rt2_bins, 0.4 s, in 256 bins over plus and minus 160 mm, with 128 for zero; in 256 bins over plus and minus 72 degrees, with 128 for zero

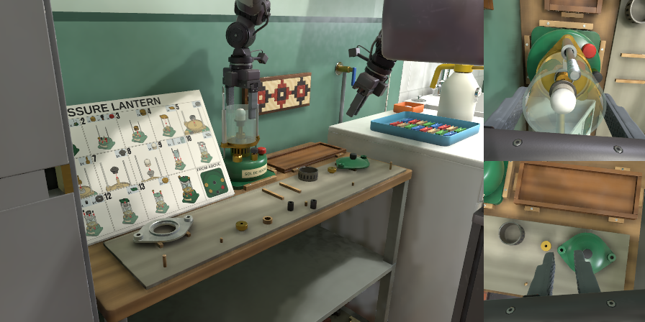R 397 -239 193, 41 9 -91, 22 -98 0, 23. L 586 32 199, 0 0 -100, -100 3 0, 88. Base. Camera -243 740 433, 72 -61 -33, -65 -76 0

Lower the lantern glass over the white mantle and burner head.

0 128 128 128 128 128 128 202 128 128 126 128 128 128 29 128 128 128
